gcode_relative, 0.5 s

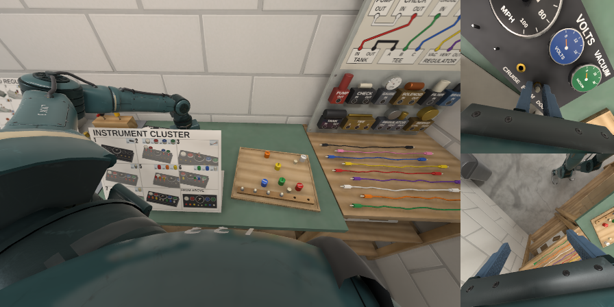R 313 -475 446, 0 0 -100, 0 100 0, 110. L 440 459 72, 0 0 -100, 85 -53 0, 20. Base. Head 31 47. Camera 97 41 575, 58 35 -73, 52 -86 0

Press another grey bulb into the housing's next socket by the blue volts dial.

T2 G91 G1 X14.4 Y-18.1 Z32.4 A0.0 B0.0 C-1.7 S20.3
